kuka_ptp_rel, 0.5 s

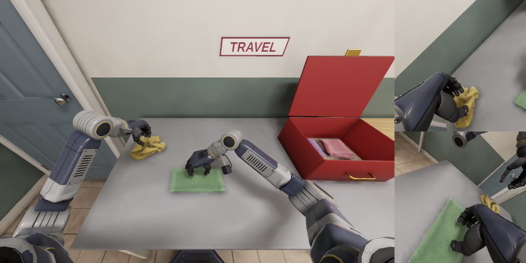R joints 32 54 -73 92 78 -76 -40, 434 -6 862, 0 2 -100, 0 100 2, 46, tips 15 16 124, 21 77 125, 4 77 125, -12 77 122, -27 80 109. L joints 54 56 -54 107 48 -86 13, 529 234 986, 13 -4 -99, -96 25 -13, 30, tips 15 -24 124, 21 -69 125, 4 -70 125, -12 -70 121, -27 -72 109. Torso joints 537. Base. Head 0 42. Camera 117 1 1405, 74 0 -67, 0 -100 0

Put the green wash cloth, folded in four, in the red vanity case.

R: PTP_REL {A1 0.72, A2 -3.92, A3 -3.08, A4 -2.00, A5 -2.85, A6 3.35, A7 -2.98}
R: GRIP(46.2)
L: PTP_REL {A1 -0.01, A2 0.05, A3 0.05, A4 -0.02, A5 0.05, A6 -0.03, A7 0.00}
L: GRIP(30.1)
